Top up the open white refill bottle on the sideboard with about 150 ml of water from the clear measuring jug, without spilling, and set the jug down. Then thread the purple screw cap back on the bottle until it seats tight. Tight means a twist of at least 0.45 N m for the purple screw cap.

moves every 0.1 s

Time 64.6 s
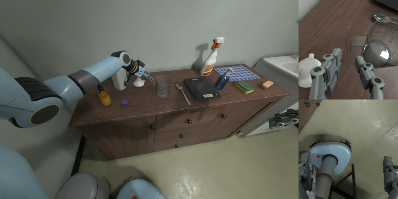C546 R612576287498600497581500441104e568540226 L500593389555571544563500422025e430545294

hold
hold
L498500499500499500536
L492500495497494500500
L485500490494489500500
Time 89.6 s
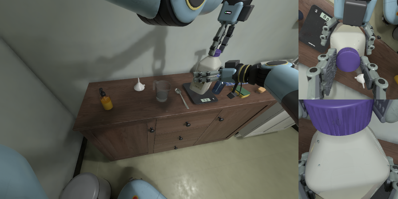C546 R564568363447542574581499558104e562523250 L565541359500600500426500433041e506498306

R512489481499497500500 L493498506
R516487476 L485498514
R520484473500499500500 L475499524
R520482472 L468499530
R519484474 L462500534
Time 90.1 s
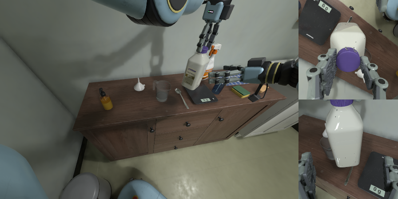C546 R574560349445543572579499561104e563532240 L554542370500600500426500433041e501499312

R516487478500499501500 L459501534
R511490484 L458501534
R508493489500499500500 L458501535
R503496494 L459500535
L458500535
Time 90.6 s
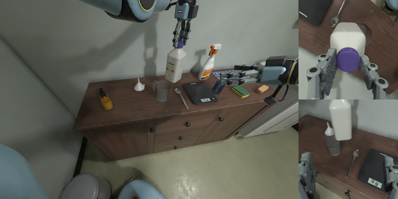C546 R578557343444543571579500562104e566535235 L533544388500600500426500433041e489499322

L458500533
L456500531
L453501525
L450500520
L448500512
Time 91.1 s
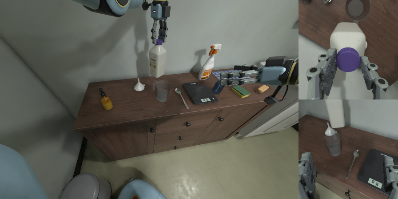C546 R578557343444543571579500562104e566535235 L509545403501600500426500433041e476498331

L446501505500501501500
L445501499
L445501496
L446501494500500500500
L446501494
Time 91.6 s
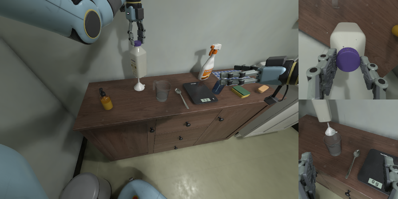C546 R578557343444543571579500562104e566535235 L481547402500600501425501433041e455512330

L445501494
L446503495
L448510495
L453519495
L464531496
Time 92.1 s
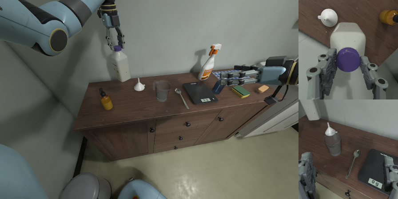C546 R578557343444543571579500562104e567535235 L455554400500600500425500433041e432517327

L477539497
L489541498
L496538498
L500532498
L501525499
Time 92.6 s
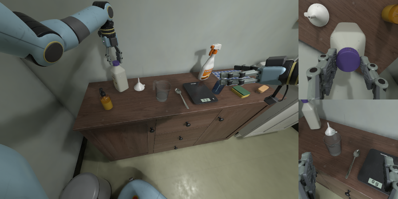C546 R578557343444543571579500562104e566535235 L450573400500600500425500433041e428522323

L501518499
L500513499
L500506499
hold
hold
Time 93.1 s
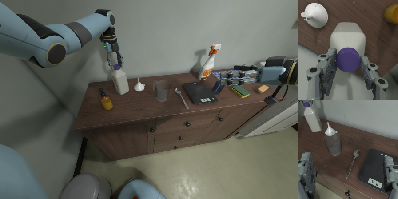C546 R578557343444543571579500562104e566535236 L450580400500600500425500433041e430523323

R500500500
L500498500
hold
hold
hold
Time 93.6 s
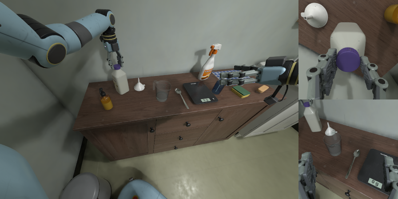C546 R578557343444543571579500562104e566535236 L450580400500600500425500433041e430523323

L500497499
hold
hold
hold
L500497500500500500529
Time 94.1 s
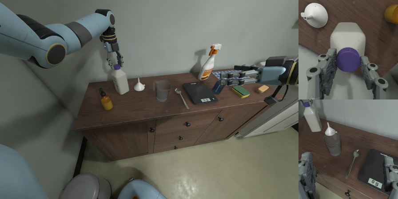C546 R578557343444543571579500562104e566535235 L450580400500600500425500433041e430523322

L500499500
hold
hold
hold
hold
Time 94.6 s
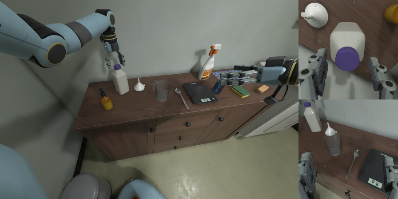C546 R578557343444543571579500562104e566535236 L450580400500600500425500433070e430523323

hold
L500496499
L500491499
L500481498
L499472495
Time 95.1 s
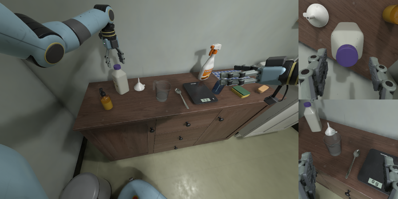C546 R578557343444543571579500562104e566535236 L450574400500600500425500433070e429523323

L498471487
L498477475
L498486467
L497491467
L497495474
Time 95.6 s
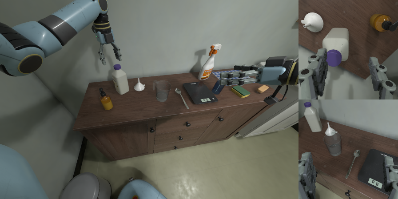C546 R578557343444543571579500562104e567535236 L449566388500600501425501433070e416525317

L498497481
L500498488
hold
hold
hold
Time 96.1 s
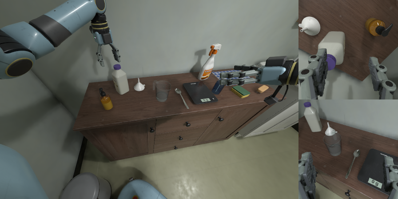C546 R578557343444543571579500562104e566535236 L449565383500600500425500433070e411525314

hold
hold
hold
hold
hold
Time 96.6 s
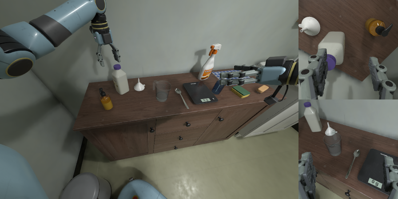C546 R578557343444543571579500562104e566535236 L449565383500600500425500433070e412525314

hold
hold
hold
hold
hold
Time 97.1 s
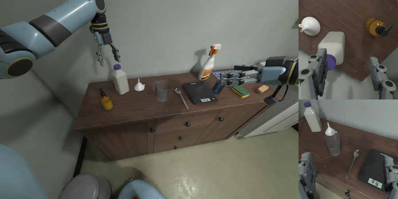C546 R578557343444543571579500562104e566535236 L449565383500600500425500433070e412525314

hold
hold
hold
hold
hold
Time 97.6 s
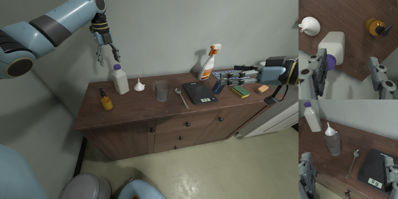C546 R578557343444543571579500562104e566535236 L449565383500600500425500433070e412525314

done
